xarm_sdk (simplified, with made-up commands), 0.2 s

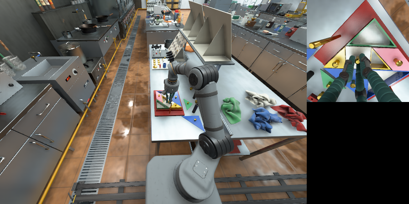R 572 22 889, -1 -1 -100, 0 100 -1, 15. Base. Camera 18 166 1512, 66 -2 -75, -3 -100 0
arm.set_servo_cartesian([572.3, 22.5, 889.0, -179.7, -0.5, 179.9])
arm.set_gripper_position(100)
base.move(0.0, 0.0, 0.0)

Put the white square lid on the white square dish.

arm.set_gripper_position(221)
base.move(0.1, 0.0, 0.0)
